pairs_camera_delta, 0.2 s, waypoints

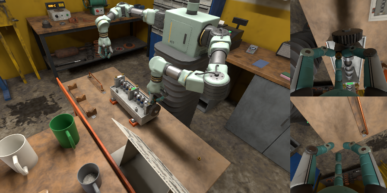R -304 -317 1236, -5 76 65, -93 -26 24, 27, tips 0 -22 147, 18 11 147, -19 10 147. L 52 27 919, -4 76 65, -48 55 -68, 19, tips 0 17 131, 15 -9 132, -15 -9 132. Base. Camera 780, 5 -76 -65

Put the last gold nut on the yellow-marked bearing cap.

R: position x=+0 y=+0 z=+0 grip=+1 thumb thumb_x=+0 thumb_y=+0 thumb_z=+0 index index_x=+0 index_y=+0 index_z=+0 middle middle_x=+0 middle_y=+0 middle_z=+0 | L: position x=+0 y=+0 z=+0 rotation rx=+0.0 ry=+0.0 rz=+0.1 grip=+3 thumb thumb_x=+0 thumb_y=+2 thumb_z=+1 index index_x=+1 index_y=+0 index_z=+1 middle middle_x=-2 middle_y=-1 middle_z=+1 | base forward=+0 left=+0 turn_left=+0.0
